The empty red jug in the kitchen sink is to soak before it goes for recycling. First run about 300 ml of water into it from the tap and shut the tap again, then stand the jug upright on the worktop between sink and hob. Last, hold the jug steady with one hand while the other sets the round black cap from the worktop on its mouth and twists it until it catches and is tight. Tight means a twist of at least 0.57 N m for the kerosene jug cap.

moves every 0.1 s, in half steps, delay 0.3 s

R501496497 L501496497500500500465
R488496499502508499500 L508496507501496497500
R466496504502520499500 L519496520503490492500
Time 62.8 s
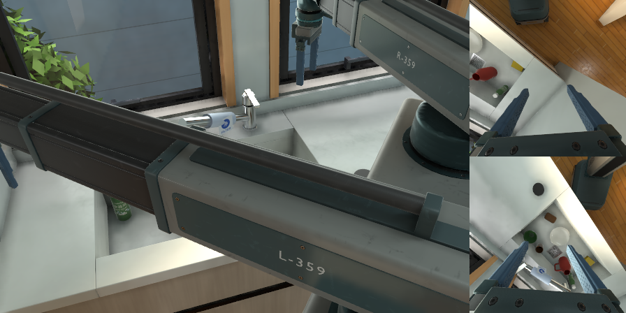C539 R542638498500600500451500413080e551575474 L377638389500600499451499413080e400575377

R441496507503534496500 L532496533504482485500
R423496512504546494500 L543494545505476479500
R411496511506554495500 L548492554506472477500
R407496511509556495500 L549488556508470476500
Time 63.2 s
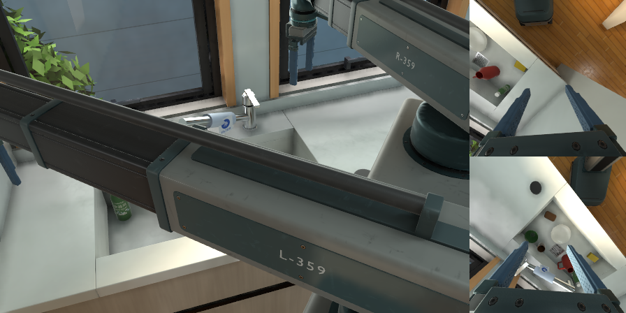C539 R535638499501600501439502421080e544575474 L381637393506600501458503409059e400575380

R407496511509556495500 L549486556507470474500
R408494508507556496500 L548482554505472475500
R410494508507556496500 L547480557503474476500
R408494508509558495500 L547478557505474475500
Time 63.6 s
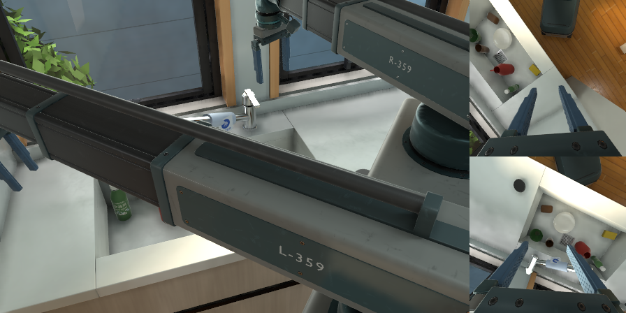C539 R515637502507600505413508451080e524575477 L391636406522597509480513403045e399575387

R407494507511558495500 L546478555505472475500
R408494504512556496500 L543476554503472476500
R410494503513558498500 L544474556503474476500
R410492503513558498500 L544470556503474476500
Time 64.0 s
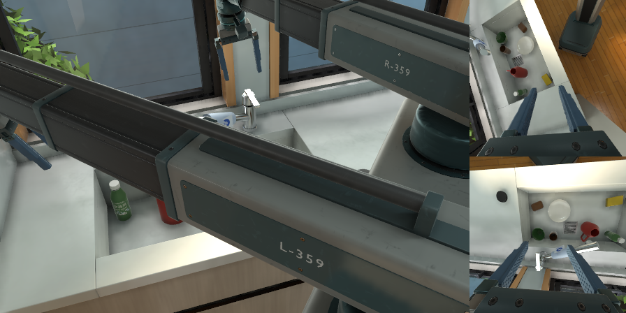C539 R494637504514599507401514493080e502575479 L401632419537591518503518402045e399575394

R409492501513558495500 L544468556503474476500
R409492501514558497500 L541468555503474476500
R409492501514558497500 L540468556503474476500
R407490498514558497500 L540466558501474475500
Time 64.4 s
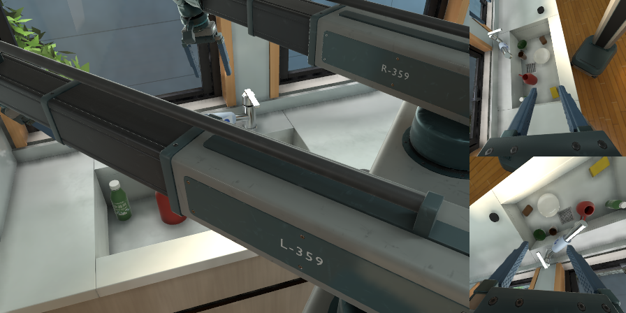C539 R474636504520598509408516536080e480575481 L410627431548583528526517405045e401575399

R407490498517558498500 L540464556501474475500
R411490496517558498500 L539464554501474475500
R412490495517558498500 L538464553501476475500
R412490495517556498500 L536464554502476477500
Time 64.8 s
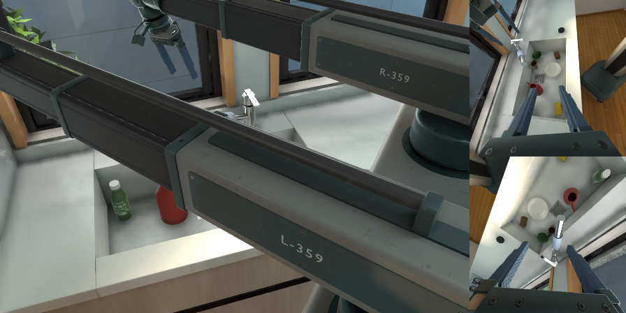C539 R454635505526596510433511573080e457575482 L418621444556573539547511412045e404575405

R431490497514544497500 L528470542502480481500
R455492496511530499500 L520478526500486487500
R478494496504516500500 L513484513501492493500
hold
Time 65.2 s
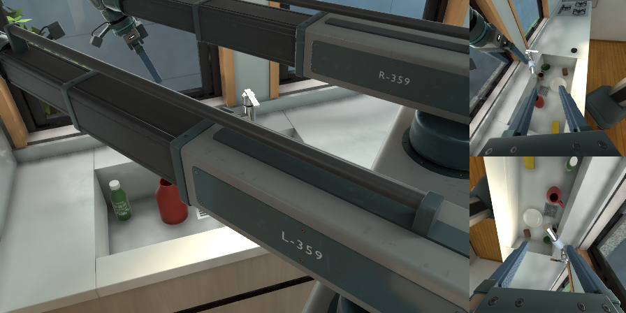C539 R436634504532594509466502594080e436575483 L425615456560564549562502422045e408575409

R501494497500502500500
hold
hold
R501496497
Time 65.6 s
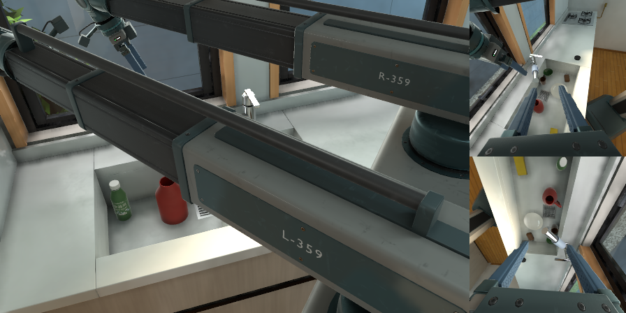C539 R433634504533594509474500597080e433575484 L427614458560562551565500424045e409575410

hold
R501500497 L501500497
R501506497 L501506497
R502514499e498518501 L501514497e496518502
R502520499e498524501 L501520497e496524502
R502528499e498532501 L502528499e496532502
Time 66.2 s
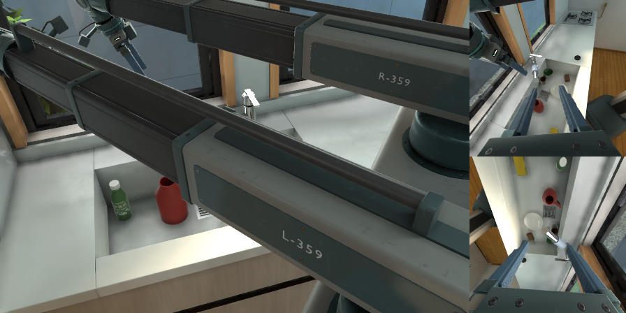C539 R432635504533594509474500597080e433576484 L426614457560562551565500424045e409576410

R501534497e498538501 L502534499e497538504
R501540497e500542500 L502540499e497542504
R501546497e503544501 L501546497e499544503
R501552497e507544501 L503552496e501544506
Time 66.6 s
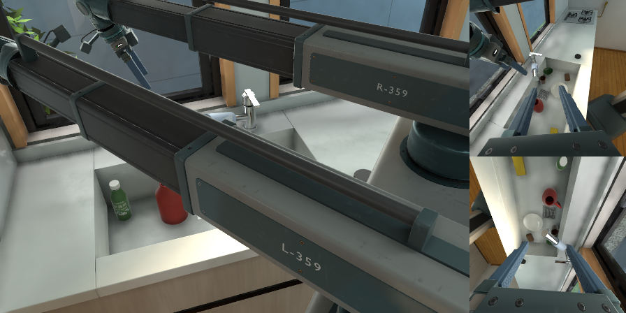C539 R432641504533594509474500597080e433583484 L426620458560562551565500424045e409583410

R502550499e505544502 L503550496e500544504
R502550499e503544501 L501546497e497544504
R502550499e500544500 L501546497503500496500e497544504
R501548497e500544500 L501544497e497544504
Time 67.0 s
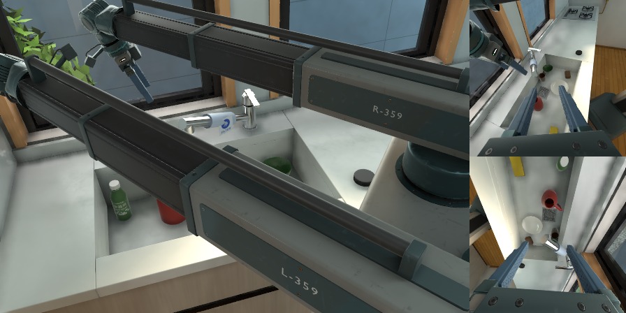C539 R432651504532594508474500597080e434593484 L427631457559563550565500424045e410593410

R501552497e502544499 L502548499e499544503
R501550497e502544499 L502546499e499544503
R504550498e502544499 L502546499e499544503
R504552498e500544500 L501546497e498544501
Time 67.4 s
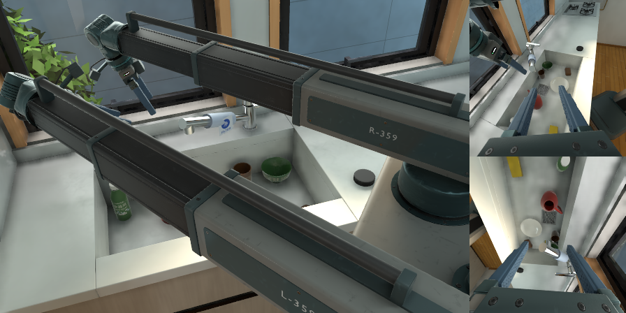C539 R432661504532594508474500597080e434603484 L426641457559563550565500424045e409603410

R501550497e500544500 L501546497e498544501
R501548497e497544499 L501544497e498544501
R501548497e498544501 L501544497e498544501
R502550499e500544500 L501546497e498544501
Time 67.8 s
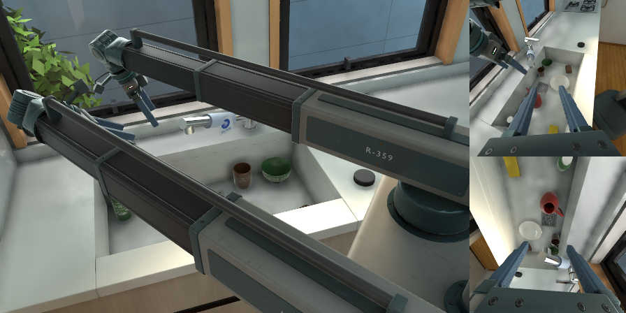C539 R433671504532594508474500597080e434613484 L426651458559563550565500424045e409613410

R502550499e500544500 L502548499e499544503
R502550499e500544500 L502546499e499544503
R501552497e500544500 L503546496e499544503
R501552497e500544500 L501546497e498544501
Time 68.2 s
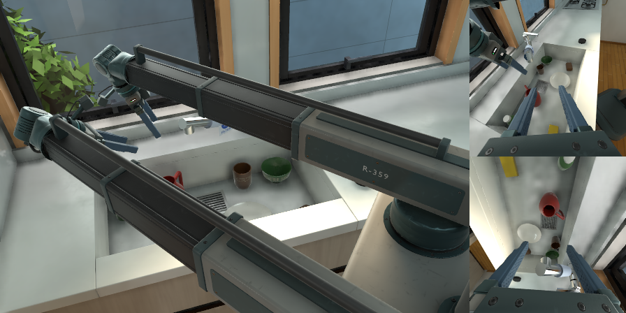C539 R432681504532594508474500597080e434622484 L426661457559563550565500424045e409622410

R501550497e500544500 L501546497e499544503
R502550499e500544500 L502546499e499544503
R502548499e498544501 L502544499e498544501
R502550499e500544500 L501546497e499544503
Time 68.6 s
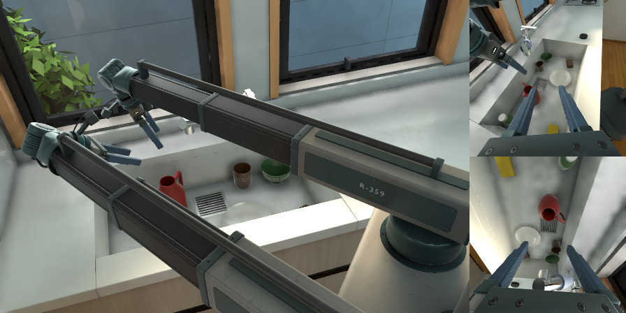C539 R432691504532595508474500597080e434633484 L426671457559563550565500424045e409633410

R501552497e500544500 L501548497e498544501
R501552497e500544500 L501546497e499544503
R501550497e500544500 L502544499e498544501
R500550500e498544501 L501546497e499544503
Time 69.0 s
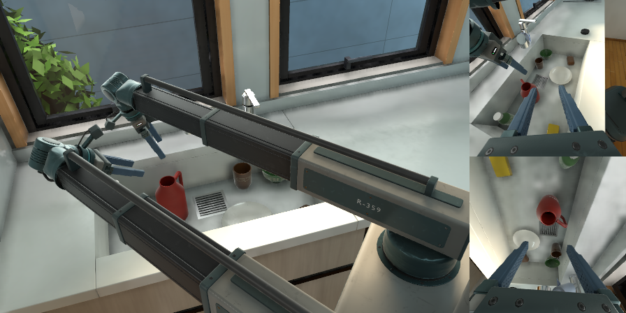C539 R433701504532594508474500597080e434642484 L426681457559563550565500424045e409642410

R500548500e498544501 L501544497e498544501
R502550499e500544500 L501546497e499544503
R501548497e502544499 L502546499e499544503
R501544497e497544499 L502542499e496544502
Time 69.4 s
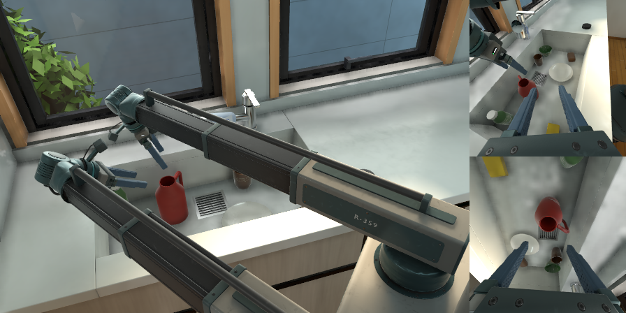C539 R432711504532594508474500597080e433653484 L426691457559563550565500424045e409653410

R501538497e495544498 L502534499e495544498
R501528497e495534498 L501526497e495534498
R501518497e497522499 L501516497e496522500
R502506499e500512500 L501506497e496512502
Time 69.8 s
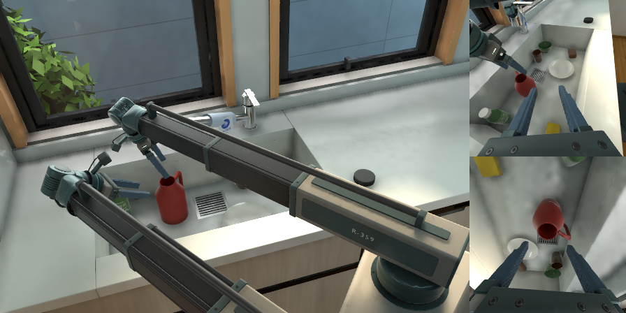C539 R432721504533594508474500597080e433662484 L427701458560562551565500424045e409662410

hold
hold
L502496499
hold
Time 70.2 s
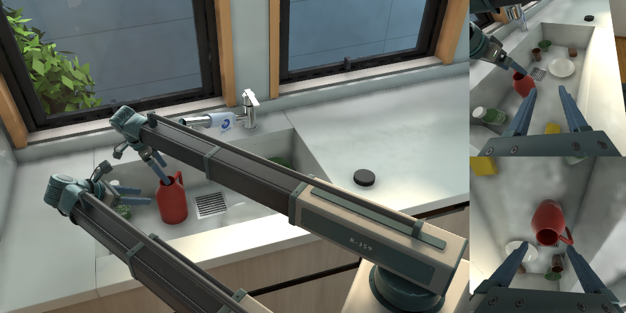C539 R433725504533594509474500597080e433666484 L426705457560561551565500424045e409666410

hold
R501496497
R501506497e499510498 L502506499e496510502
R502520499e500526500 L501520497e496526502
R500536500e500538500 L499536498e498538501
R500540500e500544500 L499540498e496544502
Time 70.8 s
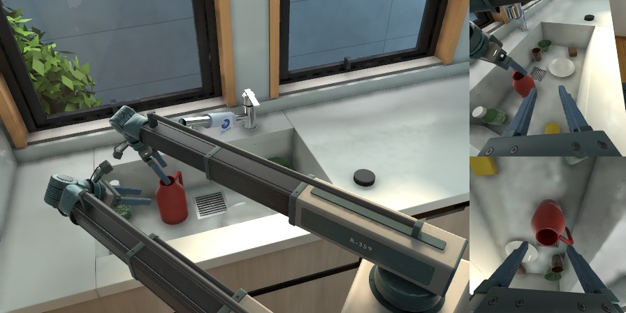C539 R433726503533594509474500597080e433666484 L427705457560562551565500424045e409666410

R501534497e499540498 L502534499e498540501
R501518497e499522498 L502518499e498522501
hold
hold
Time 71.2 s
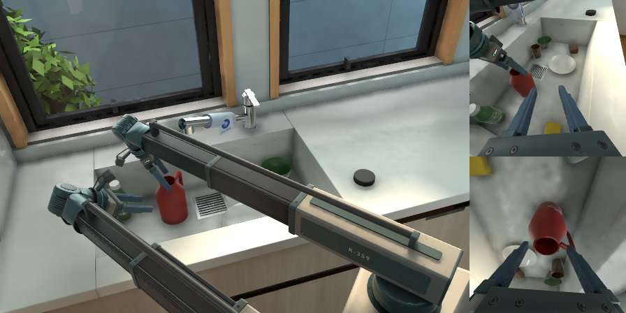C539 R432734504533594509474500597080e433675484 L426714457560561551565500424045e409675410

hold
hold
R502496499500500500460
R502496499500500500460
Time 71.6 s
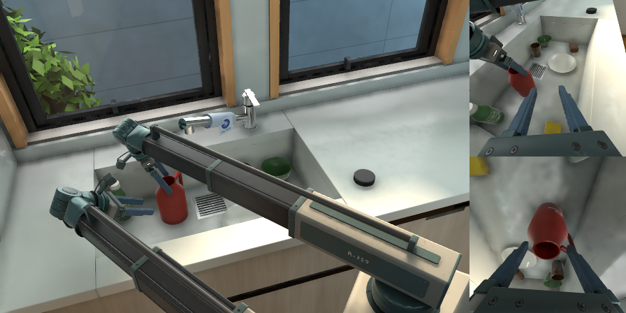C539 R432735504533594509474500597080e433676484 L426715458560561551565500424045e409676410

R502496499500500500460
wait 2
R501494497500500500460
R502496499501500502460
R502496499501500502490
R500494500500496500490
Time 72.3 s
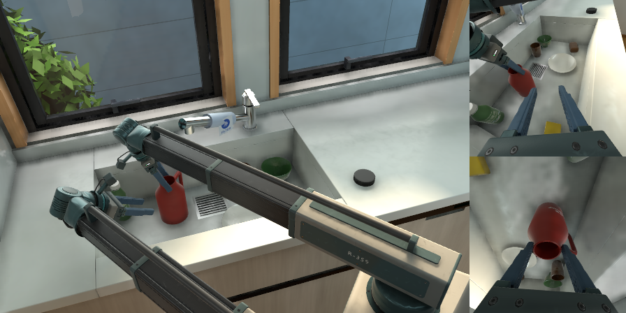C539 R432735504533594509474500597055e433676484 L426715458560561551565500424045e409676410

R504494498500484500490
R508494494500470500500
R513494491500452500500
R516494492500440500500
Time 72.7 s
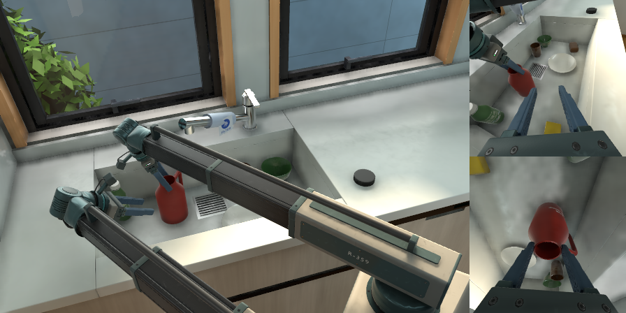C539 R433735504533594511469500595055e433676483 L426715458560561551565500424045e409676410

R516496492500436500500
R516496492500434500500
R515496490500434500500
R515496490500436500500
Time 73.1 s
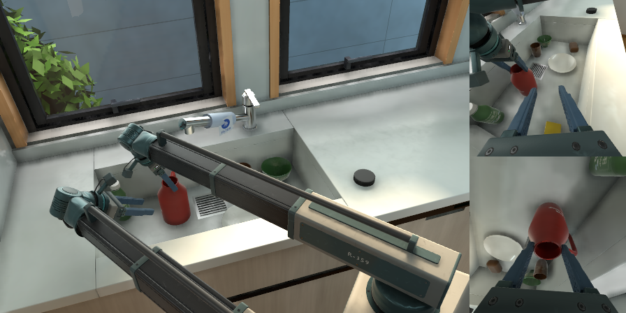C539 R436735502526594523434500575055e441676474 L426715457560561551565500424045e409676410

R515496490500436500500
R515496490500436500500
R515496490500436500500
R515496490500438500500
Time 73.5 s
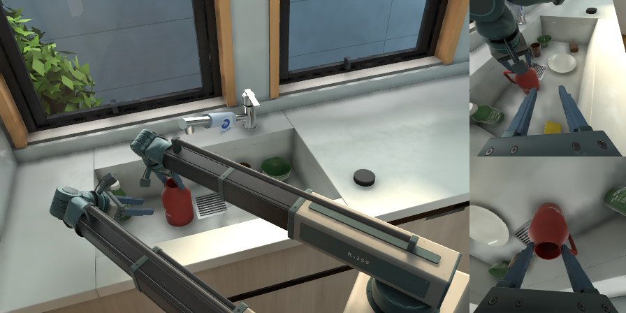C539 R438735501514594531408500540055e449676468 L426715457560561551565500424045e409676410

R514496488500436500500
R514496488500436500500
R513496491500438500500
R515496490499440498500
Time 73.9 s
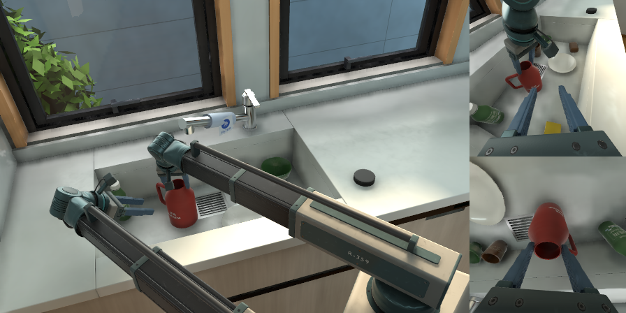C539 R441735499497594534400500493055e462676463 L426715457560561551565500424045e409676410

R514496488499440498500
R514496488500438500500
R514496488500438500500
R515496490499440498500
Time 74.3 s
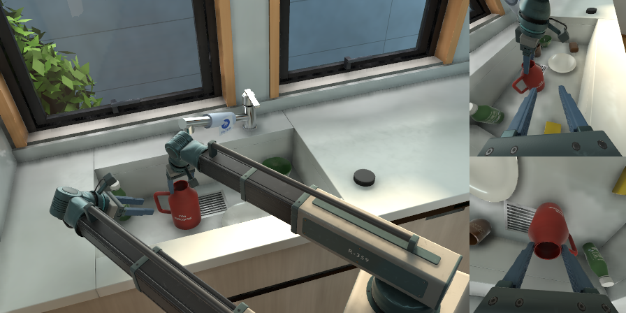C539 R444735497481594529417500445055e476676463 L426715457560561551565500424045e409676410

R514496488499442498500
R514496488499446498500
R512496492499458498500
R506496495499474498525
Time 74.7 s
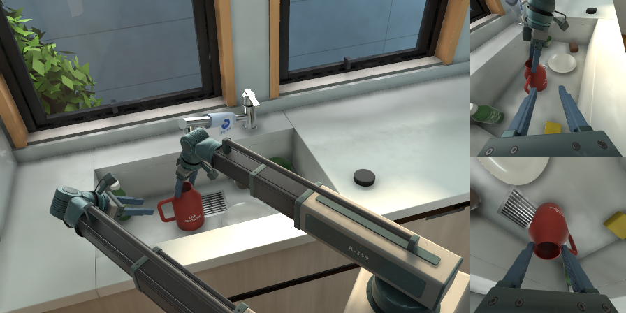C539 R447735494470594518449500414055e485676466 L426715457560561551565500424045e409676410

hold
hold
R501496497500500500500
R502496499
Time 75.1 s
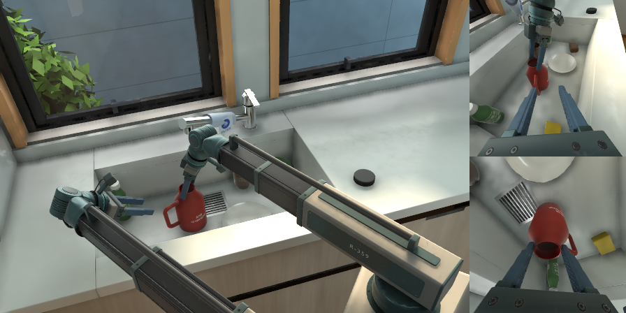C539 R449735493467594511469500405056e488676469 L426715458560561551565500424045e409676410

hold
hold
hold
hold
